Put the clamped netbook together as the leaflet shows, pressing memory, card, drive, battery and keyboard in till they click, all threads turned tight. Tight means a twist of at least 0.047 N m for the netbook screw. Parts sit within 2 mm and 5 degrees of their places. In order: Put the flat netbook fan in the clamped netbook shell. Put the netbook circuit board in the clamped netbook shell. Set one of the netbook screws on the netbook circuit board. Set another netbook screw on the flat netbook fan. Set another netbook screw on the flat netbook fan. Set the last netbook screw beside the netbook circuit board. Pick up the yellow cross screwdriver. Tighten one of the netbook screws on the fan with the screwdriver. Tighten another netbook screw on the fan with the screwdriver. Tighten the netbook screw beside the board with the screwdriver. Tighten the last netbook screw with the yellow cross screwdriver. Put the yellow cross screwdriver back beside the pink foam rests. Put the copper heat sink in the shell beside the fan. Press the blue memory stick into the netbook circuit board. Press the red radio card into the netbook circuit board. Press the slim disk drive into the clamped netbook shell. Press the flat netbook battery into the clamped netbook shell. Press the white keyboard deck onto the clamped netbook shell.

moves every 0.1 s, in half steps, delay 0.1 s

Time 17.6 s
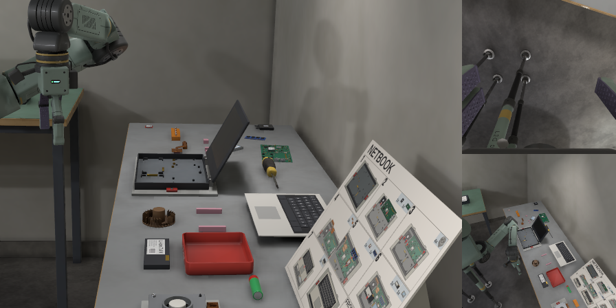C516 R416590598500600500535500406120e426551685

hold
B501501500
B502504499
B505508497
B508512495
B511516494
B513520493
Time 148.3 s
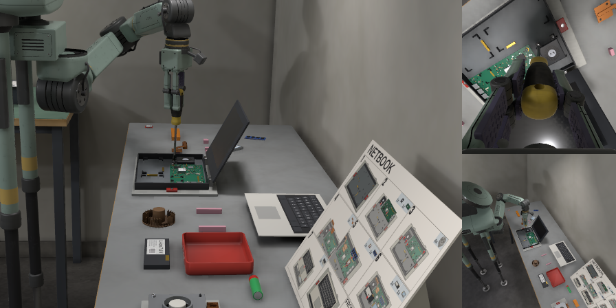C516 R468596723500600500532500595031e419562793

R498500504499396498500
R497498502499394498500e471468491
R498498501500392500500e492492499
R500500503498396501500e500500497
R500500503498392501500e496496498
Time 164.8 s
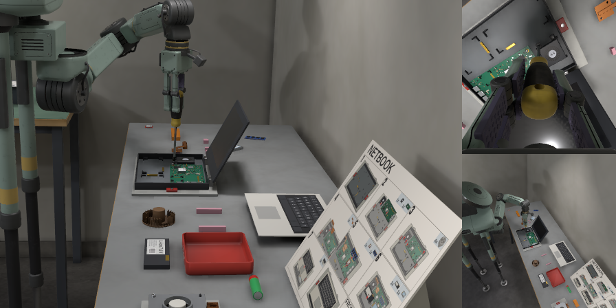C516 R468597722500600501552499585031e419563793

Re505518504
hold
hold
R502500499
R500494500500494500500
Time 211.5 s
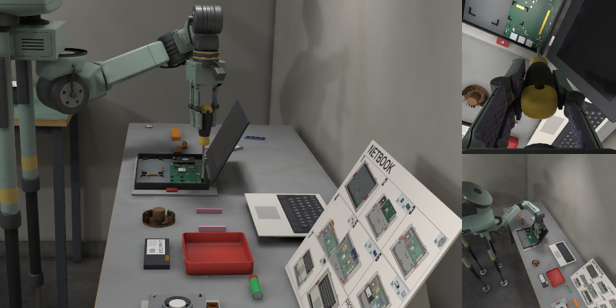C516 R489597676501600499588500547031e466564759

R501496502
R503490500501492502500
R503490500501456502500e490474497
R503496500501418502500e481460504
R501498502500396500500
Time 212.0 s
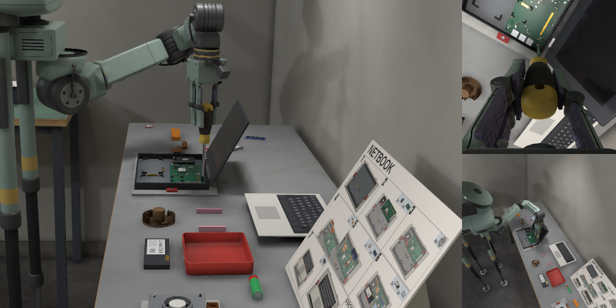C516 R490596676500600500576500565031e465561759

R501498502500394500500e473454507
R500500503500394500500
R500500503500394500500e488482504
R500500503500394500500e500502503
R497500502500394500500e498500501
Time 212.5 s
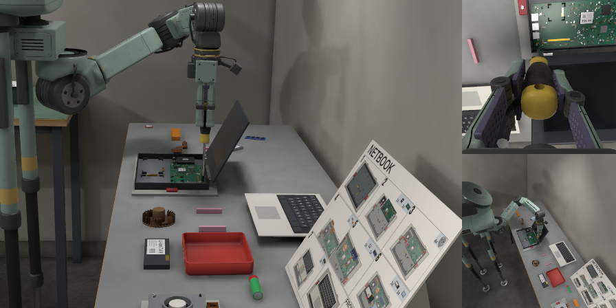C516 R490596677500600500488500599031e459552760

R497498502500392500500e497498502
R497498502500394500500e496494501
R498500501500394500500e502502499
R497500500500394500500e499498498
R496500498500396500500e502500499
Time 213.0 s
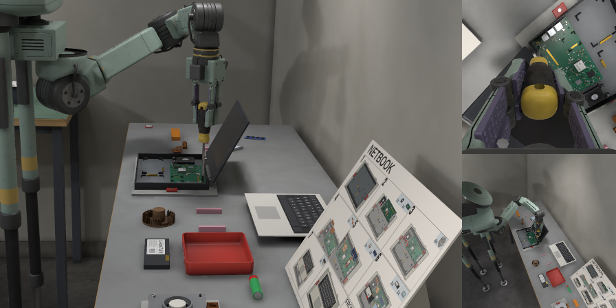C516 R489596677500600500411500546031e459552761

R499500498501392502500e502500499
R500500497501392502500e500498500
R497500500500394500500e503506500
R497498500500392500500e501502502
R499500498500392500500e500500500
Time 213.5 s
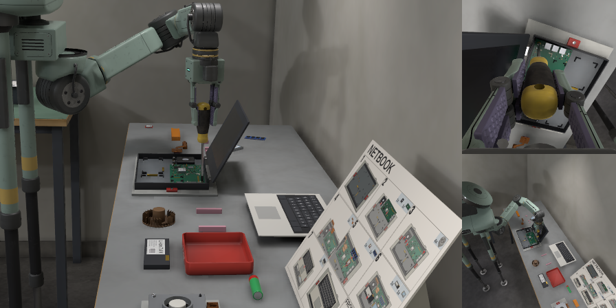C516 R488596677500600500413500451031e459552760

R499500498500394500500e502502499
R499500498500394500500e500500500
R500498497500392500500e503504498
R500498497500394500500
R500500497500392500500e500496497
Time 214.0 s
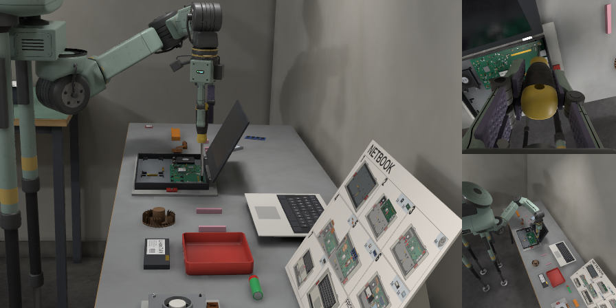C516 R488596676500600500492500400031e459552760

R500500497500400500500
R500504497500438500500
R500508500500478500500
R500510500
R500510503498506501500
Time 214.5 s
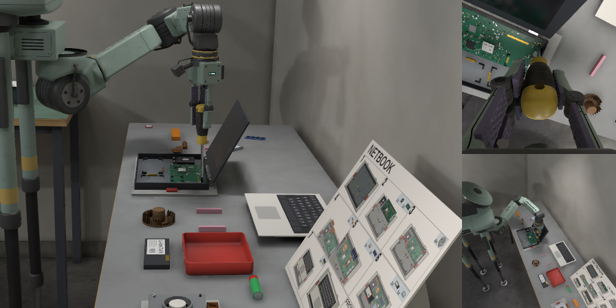C516 R489597676501600500548500412031e458549760

R498506501501544502500
R500506503501584502500
R500506503501604502500e520538498
R498506504501606502500
R501506504501610502500e519538496
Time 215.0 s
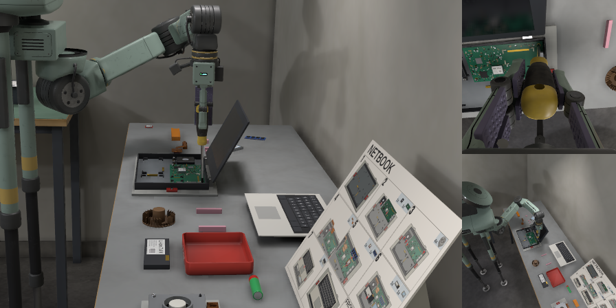C516 R488597676501600499490499400031e461556760

R501506504501608502500e507516500
R500506503503608500500e506510498
R501506502503608500500e502500499
R501506504503610500500e500498497
R501506502503606500500e499496498
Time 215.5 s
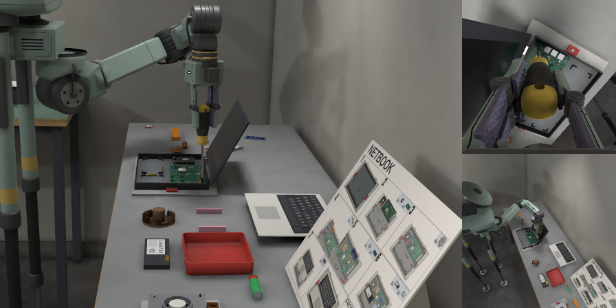C516 R489597677500600499412500453031e463561760

R501506502503608500500e503504498
R502506503503606500500e502500499
R505506504501608502500e503504498
R503506500503610500500e502500496
R504506499503608500500e505504494
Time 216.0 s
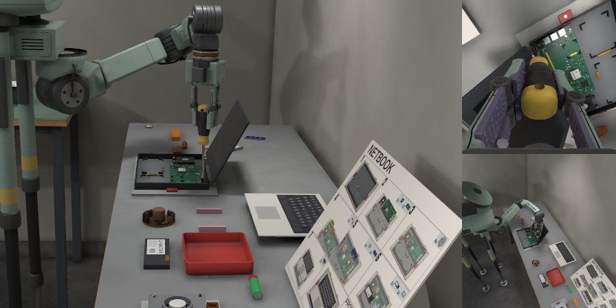C516 R489597677500600499412501547031e463561761

R501506502502610499500e500498497
R500506500502608499500e503504498
R500506500502608499500e502498496
R503506498503610500500e499490496
R503506498503608500500e502498496
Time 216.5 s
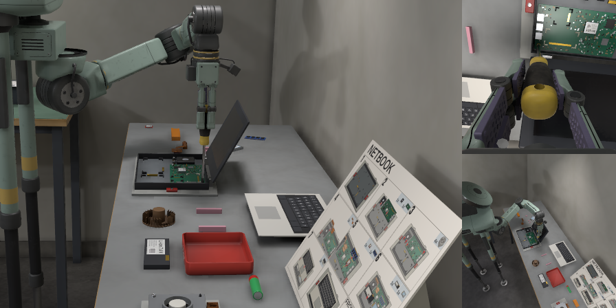C516 R489597676500600499490501599031e464561760

R499506498502610499500e502500496
R500506500500608500500e502502499
R500506500500608500500
R502506499501602502500e519534492
R500506497503566500500
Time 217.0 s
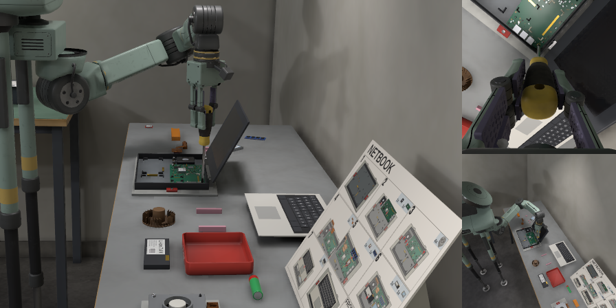C516 R489597676500600499577500564031e465562760

hold
R498506501500506500500
hold
hold
R500498500
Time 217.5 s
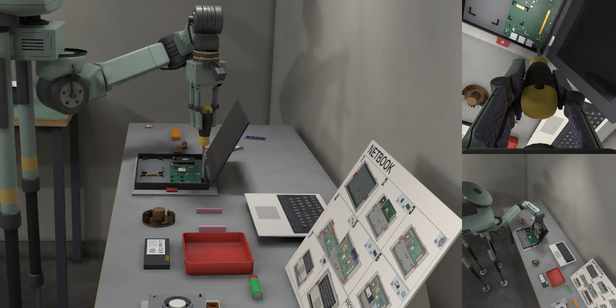C516 R489597676500600499588500548031e466565759

R503494500501494502500
R503494500501458502500
R498496501502418499500e482462506
R500498500502398499500e474450509
R501498502500394500500
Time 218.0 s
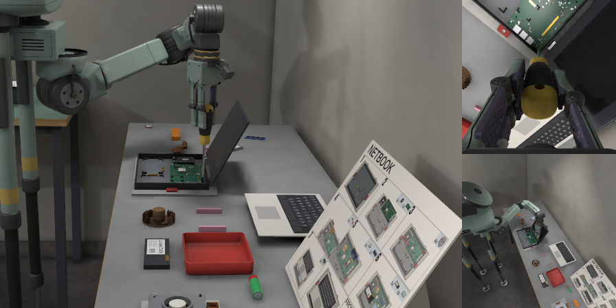C516 R489596676500600500563500578031e465561759

R501500502500392500500e473454507
R500500503500392500500e480470507
R500498503500394500500e488484504
R500500503500394500500e495496503
R498500504500392500500e495496503
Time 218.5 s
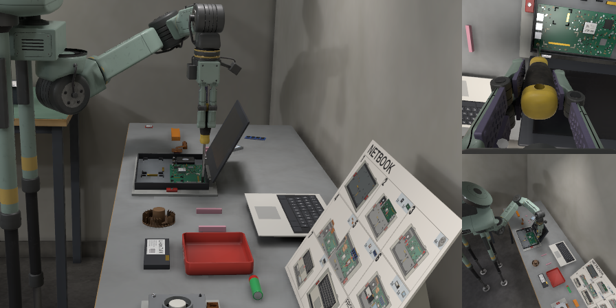C516 R490596677500600500469500595031e459552760

R497500502500396500500e500504503
R496498501500392500500e498500501
R497500500500394500500e500500500
R497500500500394500500e503504500
R497500500500392500500e500500500
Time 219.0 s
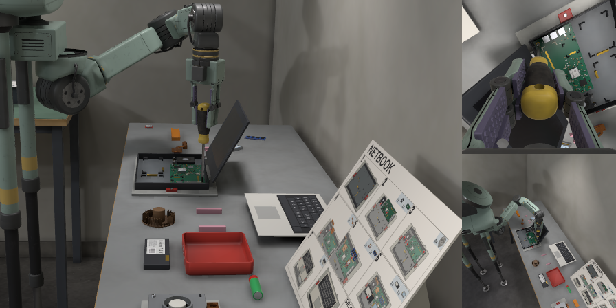C516 R489596677500600500404500527031e459552761

R497498500500394500500e502502499
R497498500500394500500e502500499
R498500497500394500500e503502498
R499500498500392500500
R500500500498392501500e497496500
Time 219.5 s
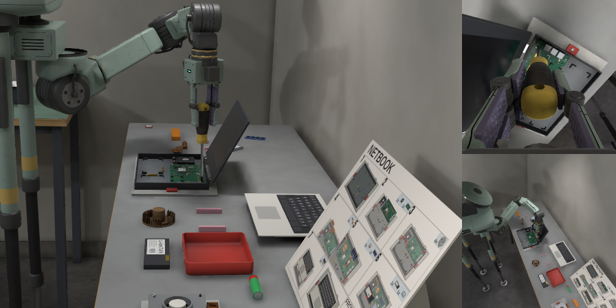C516 R488596677500600500423500436031e459552761

R502498499498392501500e504506499
R499500496500392500500e504502495
R500500497500392500500e504502495
R500500497500394500500e500498497
R503500500498400501500e504506499
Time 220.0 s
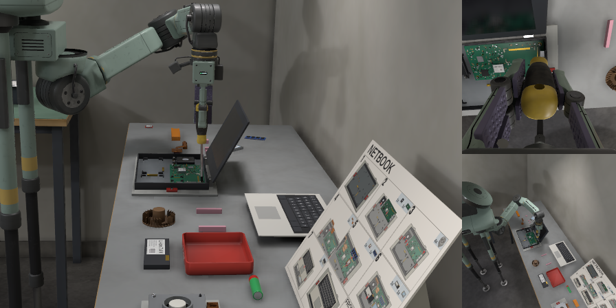C516 R488596676500600500511500401031e459551760

R500504497500436500500
R499508498
hold
R498506501501508502500
R500504503501544502500
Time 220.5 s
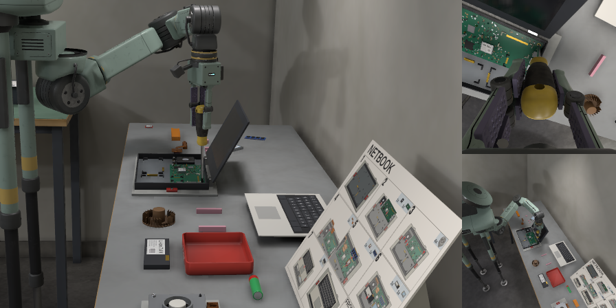C516 R488597676501600499547499412031e459552760

R500504503501582502500e516530498
R499504506501604502500e518532497
R501504504501608502500
R500504503503608500500e514524495
R500504503503608500500e507510495
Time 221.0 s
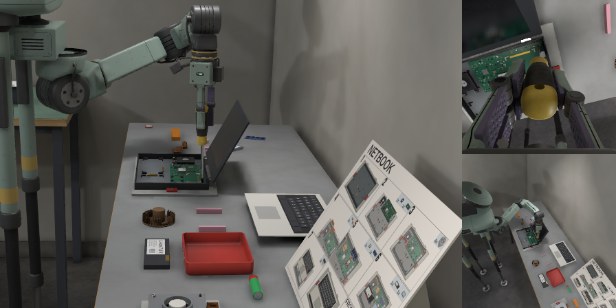C516 R488597676500600499471499404031e463560761

R500504503503608500500e502502499
R500504503503610500500e502502499
R501504504503606500500e496490501
R502504503503610500500e502500499
R502504503503610500500e500496497
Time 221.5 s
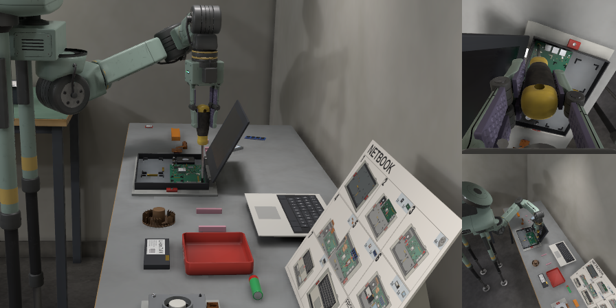C516 R489597677500600499404500471031e463561761

R504504502503608500500e504502495
R503504500503610500500e500498497
R503504500503608500500e502498496
R501504502502608499500e499494498
R501504502502608499500e502502499
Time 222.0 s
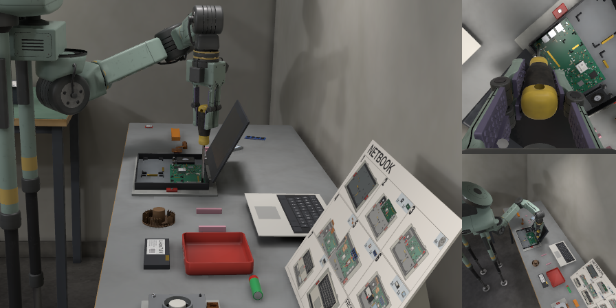C516 R489597677500600499422500563031e463561760

R501504502502610499500e500498497
R503504498503608500500e505502494
R503504498503610500500e502496496
R500504500502608499500e504502495
R499504498502608499500e500500500
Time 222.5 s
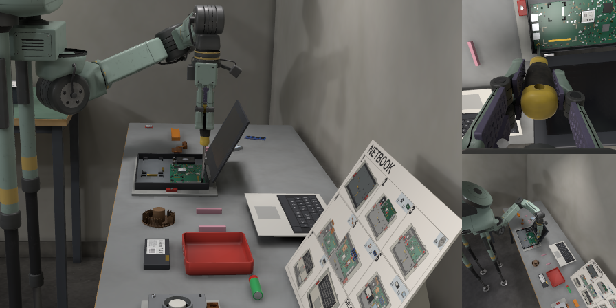C516 R490597676500600499510501600031e464561760

R499504498502608499500e508512494
R503504498501608502500e507508495
R502504499501600502500e503502498
R498504501500566500500
R497504500502526499500
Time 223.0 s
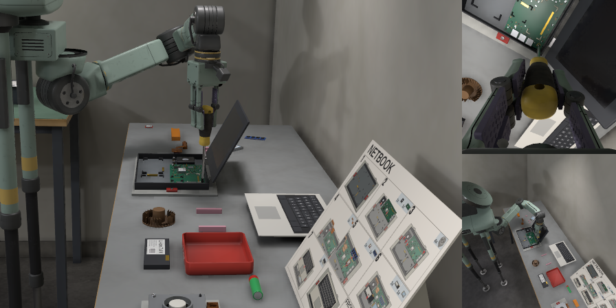C516 R490597676500600499585500552031e465562759

hold
R503504500501502502500
R501504502
hold
hold
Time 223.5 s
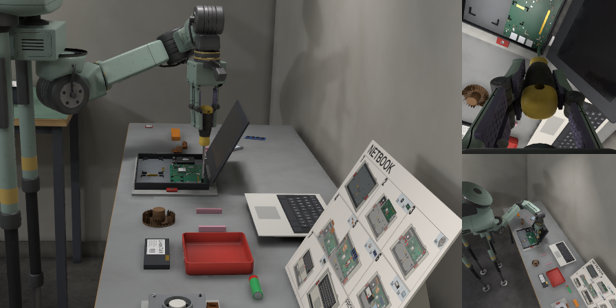C516 R490597676500600499588501548031e465563759

R500498500
R500492503500494500500
R500492503500458500500e488474501
R500496503500418500500e480458502
R500498503500398500500
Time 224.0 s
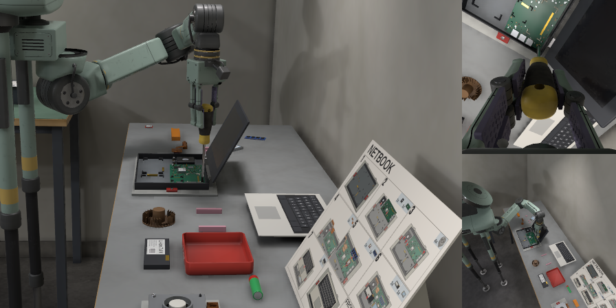C516 R489596676500600500576500565031e464560759

R500500500500394500500e475454503
R501500502500392500500e483468500
R498498501500394500500e490484500
R498500501500394500500e500502503
R500500503500394500500e498500501
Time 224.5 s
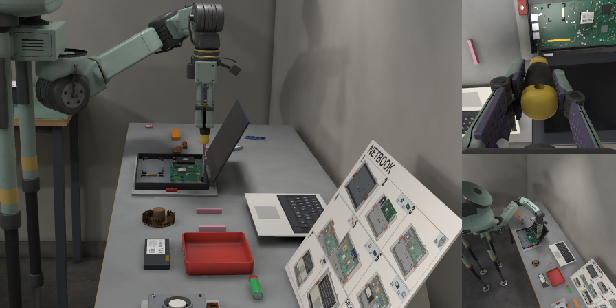C516 R489596677500600500488500599031e459552760

R498500501500394500500e501502502
R497498502500392500500e503506500
R497500500500392500500
R498500501500394500500e497496500
R498498501500392500500e497496500
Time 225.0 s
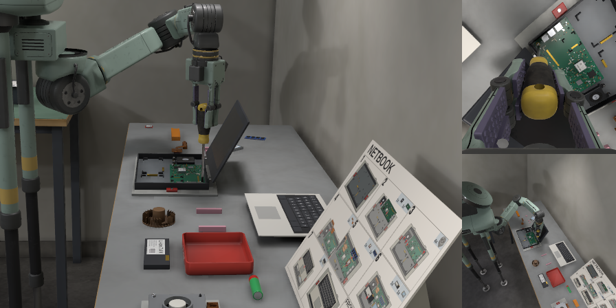C516 R489596677500600500411500546031e459552761

R498500501498392501500e503506500
R498500501498394501500e500500500
R498500497500394500500e502500499
R500500497501392502500e503502498
R498500497500394500500e500498497
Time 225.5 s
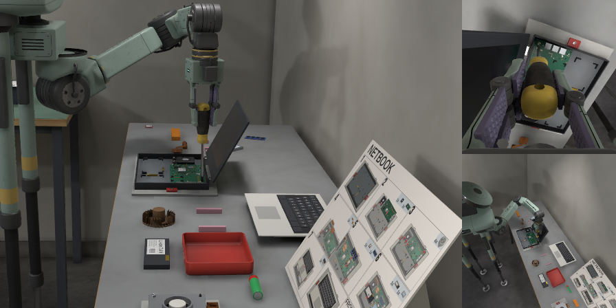C516 R488596677500600500413500451031e459551761

R499500498500394500500e502502499
R499498498500394500500e502500499
R499498496500392500500e503502498
R500500497500394500500e503504498
R500500497500394500500e500500497
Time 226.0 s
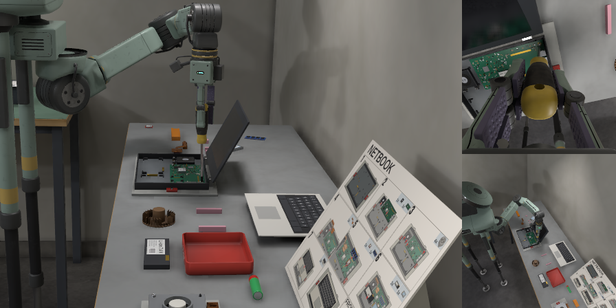C516 R488596676500600500492500400031e459552760

R502500499500400500500e504508499
R502504499500436500500
R500508500e507512503
R500508500500496500500
R500508500501508502500
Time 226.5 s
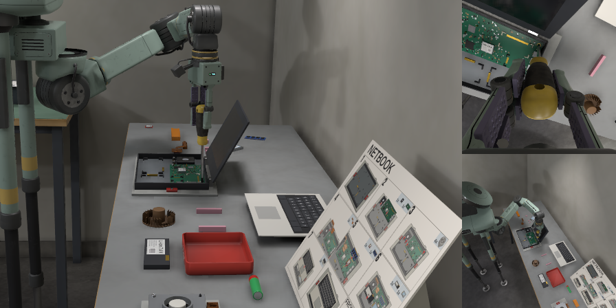C516 R488597676501600499548499412031e460553760

R498506501501544502500
R500506503501584502500e512524499
R498506504501604502500
R500506503501606502500e514530500
R501506504501610502500e506512498
